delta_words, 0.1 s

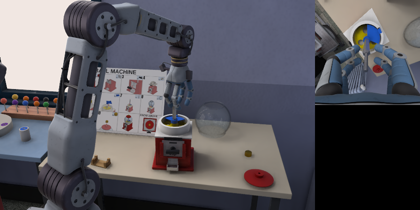R 73 472 1067, 0 100 0, 65 0 76, 33, tips 18 -25 146, 18 24 147, -18 24 147, -18 -24 146. Base. Camera 728, -1 41 91, 100 1 0

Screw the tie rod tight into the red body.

R right 3 away 6 ccw 24 open 1t500500500i500500500m500500500r500500500 B500500500
